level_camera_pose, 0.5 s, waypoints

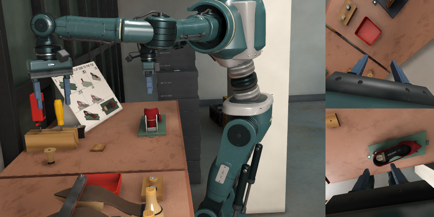R -70 312 1570, -1 100 0, 2 0 100, 60. L -311 223 1013, -1 100 1, -88 -1 -47, 65. Base. Camera 503, -1 25 97, 100 5 0
R483578643499600500502500600060 L422556503499600501412499453065 B500500500

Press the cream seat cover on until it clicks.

done
